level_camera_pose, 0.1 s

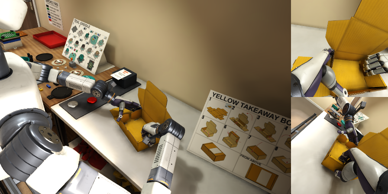R 56 743 675, -7 99 11, -52 -13 85, 19, tips 15 31 123, 21 65 124, 4 65 124, -12 65 121, -27 66 110. L -20 730 816, 44 58 -68, -75 -17 -63, 96, tips 15 36 106, 21 -129 107, 4 -131 108, -12 -131 104, -30 -124 85. Base. Camera 1575, 4 59 81, 100 -6 0
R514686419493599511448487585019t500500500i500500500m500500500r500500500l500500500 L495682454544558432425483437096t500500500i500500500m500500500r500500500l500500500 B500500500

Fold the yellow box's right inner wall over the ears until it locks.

R514686419489598517449479584002t502518495i500490497m500494498r500498500l500499500 L495684454545558432424484436096t494497502i501501501r500499500l500498499
